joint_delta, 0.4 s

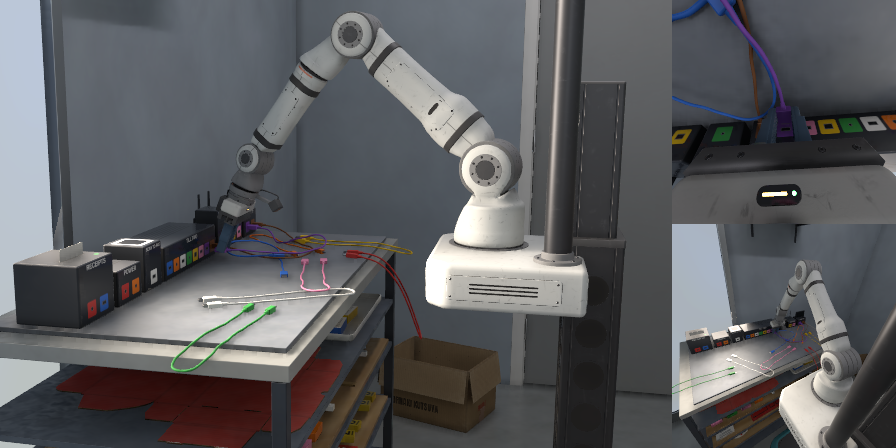R joints 9 42 101 12 16 -20, 681 -81 44, 36 0 -93, -1 100 0, 20. Torso joints 546. Base. Camera -19 1758 434, 22 -96 -17, -97 -23 0

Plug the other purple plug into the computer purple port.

R497520458486520517480 B500500500
